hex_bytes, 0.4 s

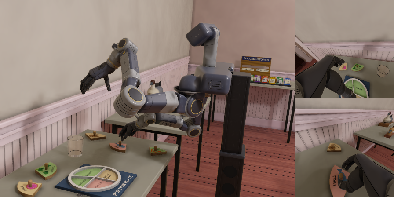R -117 647 1778, -56 81 -13, -22 0 97, 39, tips 15 20 124, 24 74 125, 6 74 125, -10 40 66, -21 39 60. L -215 282 1387, -11 94 31, 94 0 34, 96, tips 15 12 123, 21 -106 124, 4 -106 125, -13 -107 122, -28 -104 102. Base. Camera 716, 1 22 98, 100 -5 0

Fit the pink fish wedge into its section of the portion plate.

7F98038298008008009E37FE81F7FE8007E48008007F17FF8008008008008008007F980C7F6800800800000800800800800800800800800800800800800800800800800800800
